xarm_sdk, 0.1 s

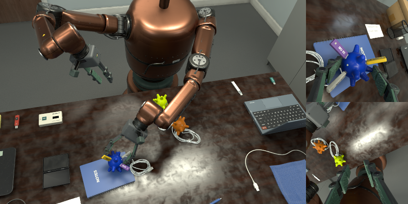R 508 -368 307, -9 37 -92, -35 -88 -32, 40. L 763 -372 75, 32 -62 -71, -48 -76 45, 81. Camera 1291 -393 1121, -60 19 -78, 24 97 5
right.set_servo_cartesian([508.2, -368.2, 306.6, -160.9, 12.2, -17.6])
right.set_gripper_position(246)
left.set_servo_cartesian([763.1, -372.3, 74.6, 147.8, -32.8, -13.4])
left.set_gripper_position(498)

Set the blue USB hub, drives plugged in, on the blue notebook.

right.set_servo_cartesian([508.0, -368.1, 306.7, -160.9, 12.2, -17.6])
left.set_servo_cartesian([761.3, -375.0, 68.7, 147.9, -32.9, -13.4])
left.set_gripper_position(441)
